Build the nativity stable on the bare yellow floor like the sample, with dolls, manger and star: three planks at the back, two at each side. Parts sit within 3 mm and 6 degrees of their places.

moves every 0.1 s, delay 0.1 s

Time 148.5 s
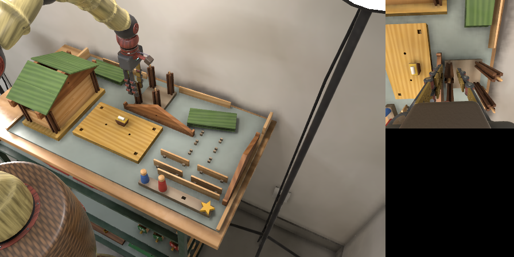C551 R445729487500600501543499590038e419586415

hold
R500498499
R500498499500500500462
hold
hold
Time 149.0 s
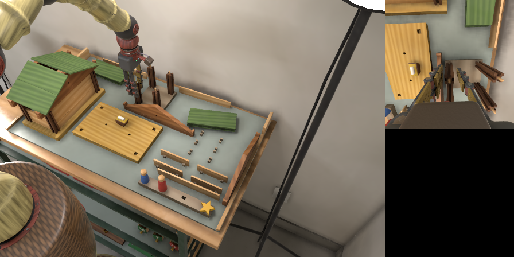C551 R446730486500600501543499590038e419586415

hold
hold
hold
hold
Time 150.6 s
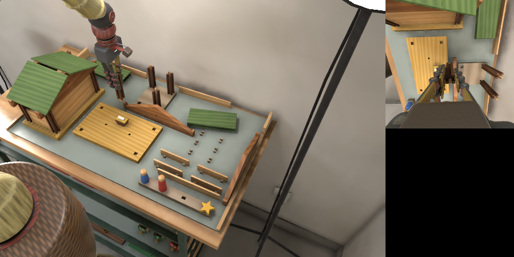C551 R428712474501600501543498590021e409568403

R451498462499501501500
R452498463
R455500466
R460502469
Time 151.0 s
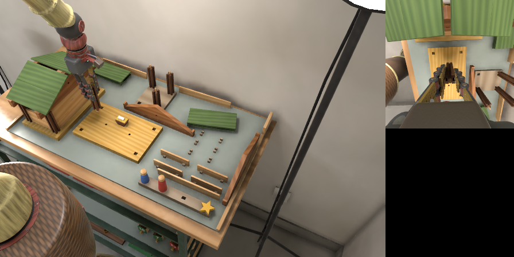C551 R408712459501600501544499590021e399561395

R468509475
R475516481
R484520487e494509514
R490519491
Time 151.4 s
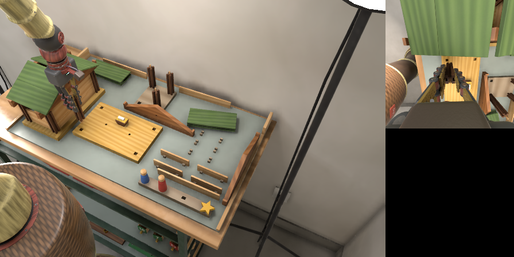C551 R395717450501600500544500590021e392559393

R496513496
R499508497
hold
R500499498
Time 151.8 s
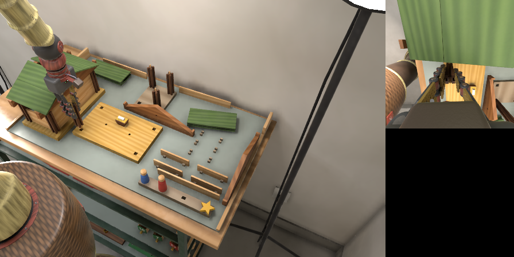C551 R394723449500600500544500590021e391562397

hold
hold
R499500498502501500500
R499503497
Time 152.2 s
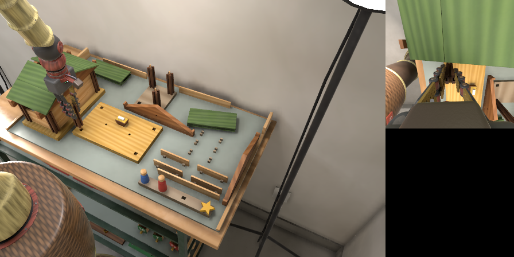C551 R394723449500600500544500590021e391563397

R499503497502500499500
R500502498
hold
hold
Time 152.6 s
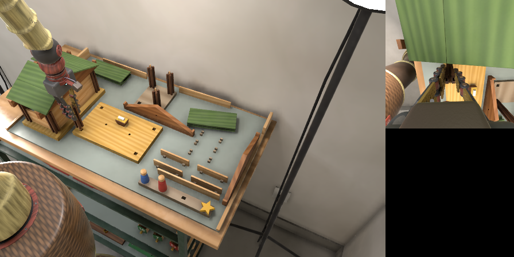C551 R393725448501600503544497590021e391563397

hold
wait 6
R500499499
R501500499
R501501499
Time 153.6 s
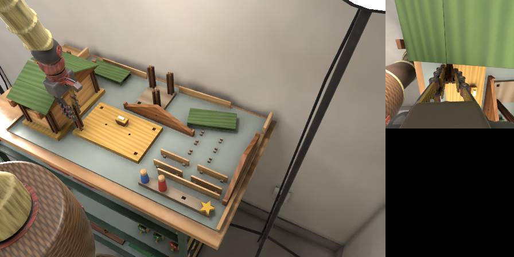C551 R393725448501600503544497590021e391563397

R500502499
R500503499
R500504498
R500504498500500500500
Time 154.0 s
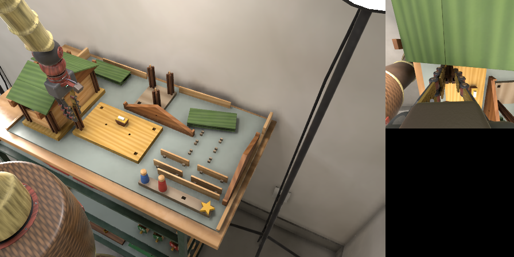C551 R394726449501600502544497590021e391564398

R500504498
R500503499
R500502499
hold
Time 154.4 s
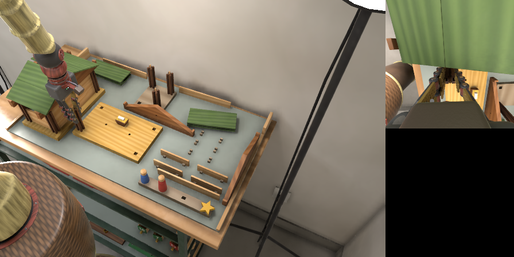C551 R394729449501600502544498590021e391566400

R500499498
hold
hold
R500499498500500500517
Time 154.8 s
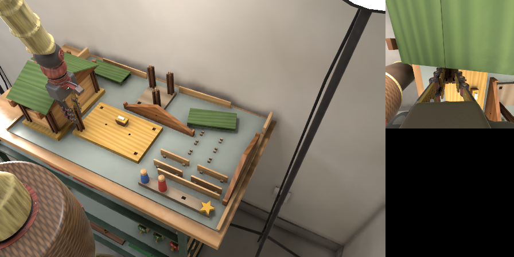C551 R394729449501600502544497590021e391566400

hold
hold
hold
hold
hold
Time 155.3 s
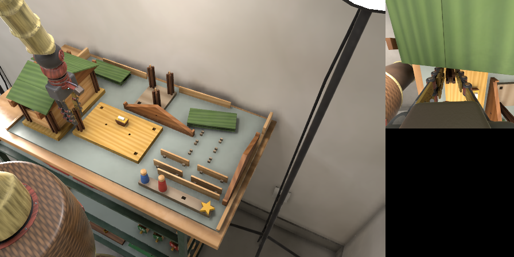C551 R394729448501600502544498590035e391566400

hold
hold
R500491499
R500482499
R501468499
